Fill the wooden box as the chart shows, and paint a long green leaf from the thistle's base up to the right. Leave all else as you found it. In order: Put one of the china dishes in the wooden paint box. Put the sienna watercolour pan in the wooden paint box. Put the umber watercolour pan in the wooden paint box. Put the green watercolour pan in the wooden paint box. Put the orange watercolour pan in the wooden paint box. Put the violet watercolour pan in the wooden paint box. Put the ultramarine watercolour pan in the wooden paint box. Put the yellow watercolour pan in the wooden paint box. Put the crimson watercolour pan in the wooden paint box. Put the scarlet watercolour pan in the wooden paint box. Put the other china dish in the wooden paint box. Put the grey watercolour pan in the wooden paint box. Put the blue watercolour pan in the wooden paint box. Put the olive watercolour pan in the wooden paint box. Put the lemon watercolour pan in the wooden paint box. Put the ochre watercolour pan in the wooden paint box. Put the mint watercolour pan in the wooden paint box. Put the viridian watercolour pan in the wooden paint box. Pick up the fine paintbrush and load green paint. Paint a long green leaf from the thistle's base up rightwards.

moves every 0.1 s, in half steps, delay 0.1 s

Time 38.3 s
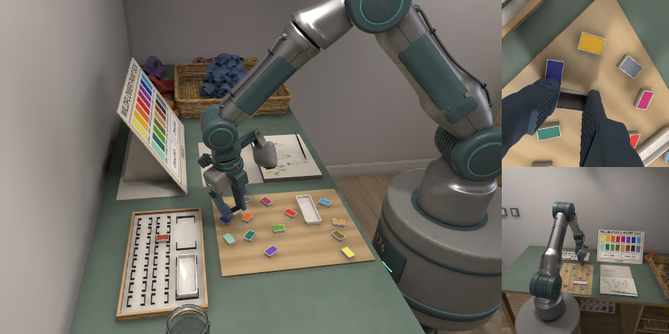C533 R499652439519597516574475562028e558523430

R394498468499544502500
R392500468499542502500
R393500467499542504500
R402502471499538504500
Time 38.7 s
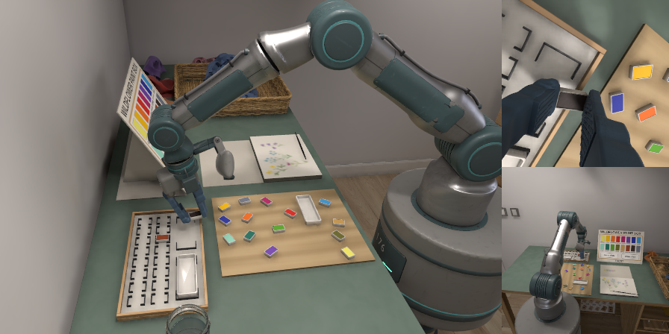C533 R475652432523597509590475535028e544539428

R416504473499534504500
R446514483498522504500
R474522492498510502500
R494516498500504502500
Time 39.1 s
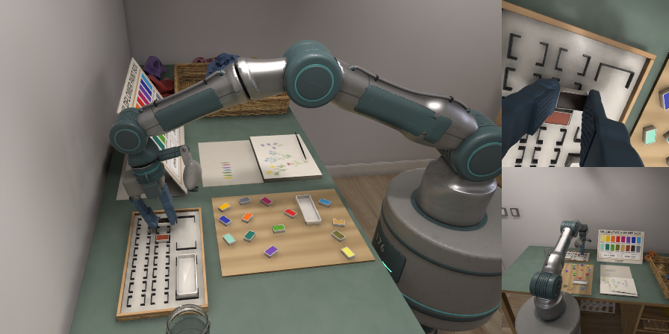C533 R460654428524597504596476516028e534558428

hold
hold
hold
R504502498
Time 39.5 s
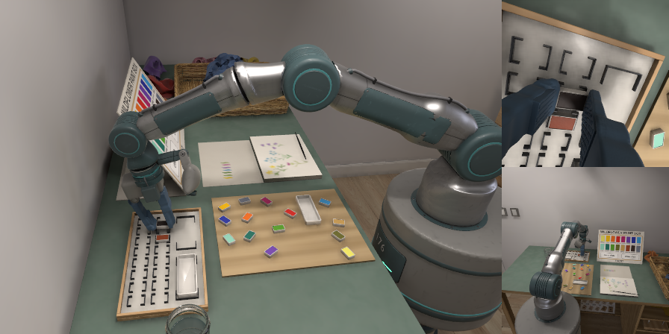C533 R459656427523597504596477515028e534560428

R504506498
R504506498
R502504498
hold
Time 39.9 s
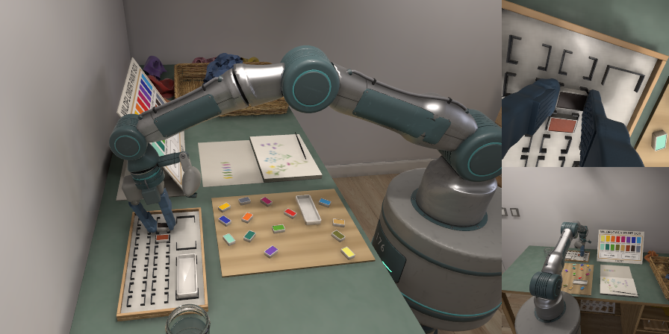C533 R459658427523597504596477515028e533560428

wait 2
R504496500500500500510
hold
R502490500
R500478500
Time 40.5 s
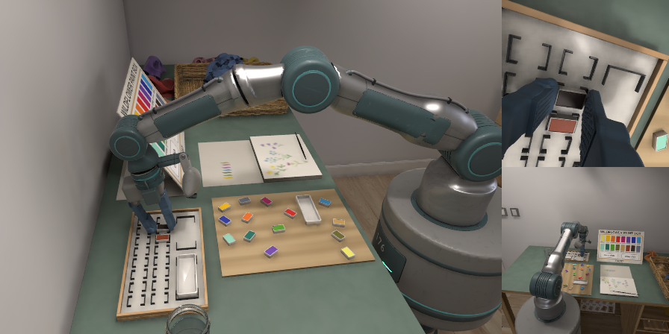C533 R459658427523597504596476515035e533560427

R514468500
R546468503500498500492
R576474504
R602486505500496500500
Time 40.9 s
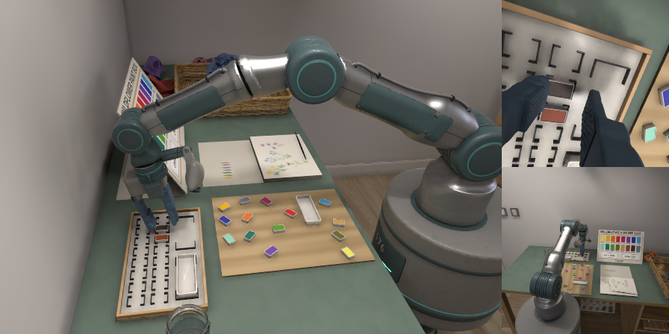C533 R463653427523597504596476515038e536553428

R614494506
R618498507500494498500
R618498508500494498500
R620498507500494498500
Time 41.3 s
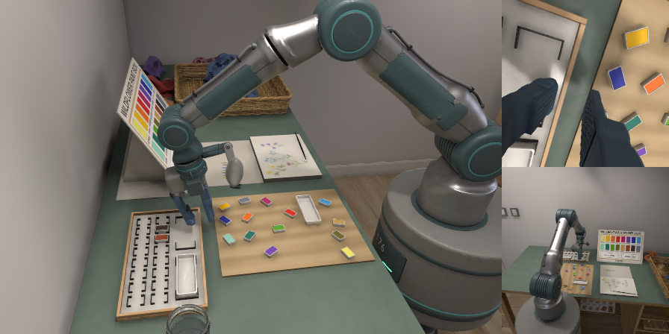C533 R486652429523597505596477518030e549533428

R620498507500496496500
R618498506500496496500
R614500506500494498500
R608500506502494498500
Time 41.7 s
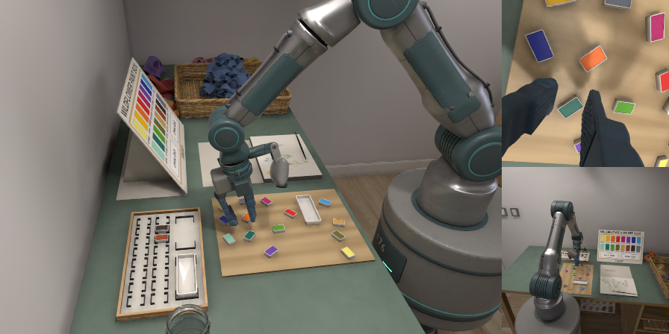C533 R511652430523597505595476522030e562520429

R586508505
R550520504500498498500
R520522502
hold
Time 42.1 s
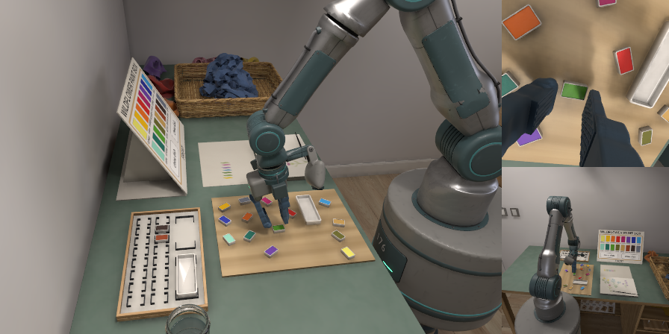C533 R529655431523597507594476525030e569514429

hold
hold
R502498500500500500504
hold
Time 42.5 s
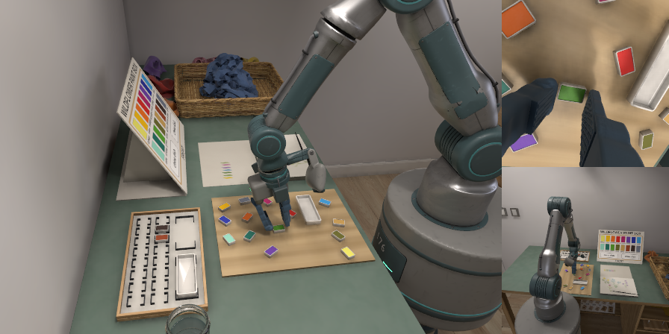C533 R530656431524597507594475525030e568514429

R504504500
R510512503
R510518503
R506518503
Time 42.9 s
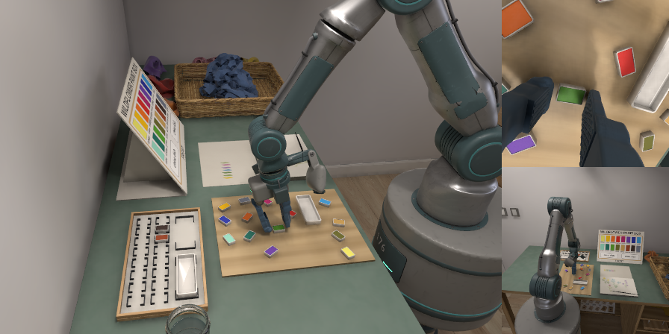C533 R530658431524597506594475525034e567515429

R502512500
R502504500
hold
hold
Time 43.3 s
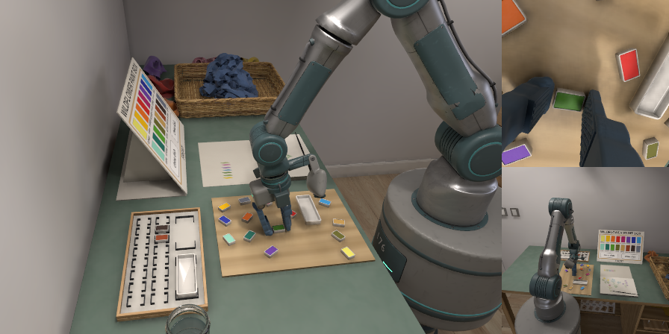C533 R531660432524597506594476525034e565516429

R502502500500500498491
hold
hold
R504500500
R504492500
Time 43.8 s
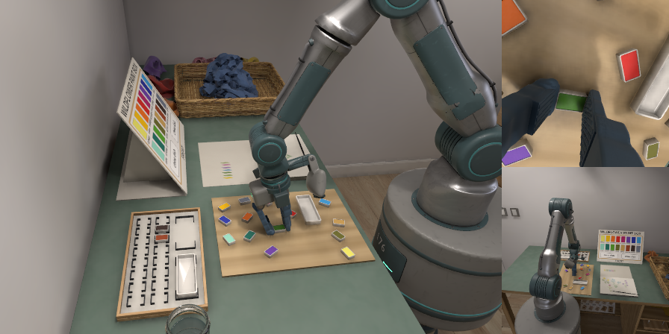C533 R530660432524597506594475525028e565517429

R504480500
R491466493
R468456480500502500500
R440464463500504500500
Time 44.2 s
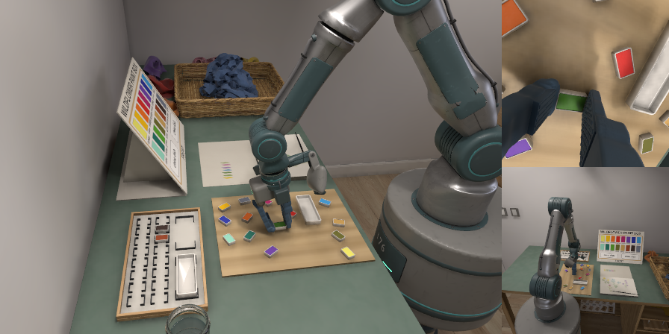C533 R530657431524597506594475525028e567515429

R411482448
R396496437500504502500
R392500435498506502500
R393498436498506502500
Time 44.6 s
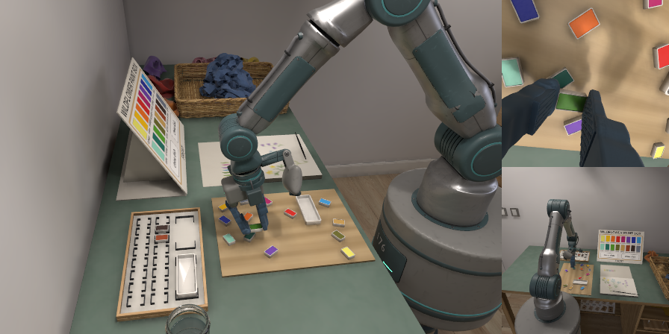C533 R512652421525597506594474522028e561520424

R393498437498506504500
R392500437500504504500
R392500436500504504500
R391500436498506504500
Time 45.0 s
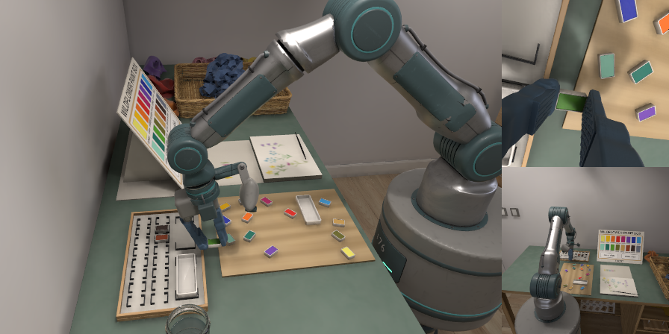C533 R489653408524597505595475519028e549534417

R397500439
R418508453498504502500
R451522473
R480524490
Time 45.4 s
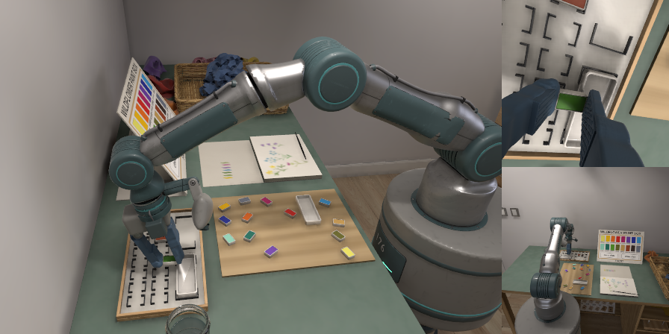C533 R467654395524597504596475515028e538554411

R496512498
hold
hold
R498502502
